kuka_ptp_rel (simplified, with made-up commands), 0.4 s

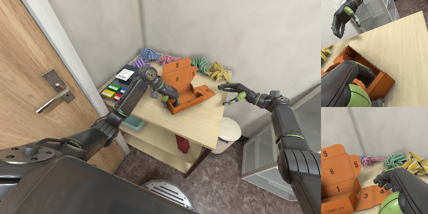R joints 55 17 -22 33 106 -71 -33, 633 -123 868, -22 84 -49, 88 39 27, 85, tips 15 -3 124, 21 97 125, 4 97 125, -13 97 122, -27 94 107. L joints 34 18 -18 93 54 -93 -34, 501 122 823, -5 -1 -100, -44 90 1, 17, tips 17 -29 124, 24 -64 125, 6 -57 124, -10 -41 61, -22 -40 54. Torso joints 372. Base. Camera 95 26 1334, 59 22 -78, 35 -94 0

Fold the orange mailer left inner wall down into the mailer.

R: GRIP(84.8)
L: PTP_REL {A1 -2.03, A2 -0.27, A3 0.77, A4 3.46, A5 -3.68, A6 1.41, A7 6.61}
L: GRIP(15.8)
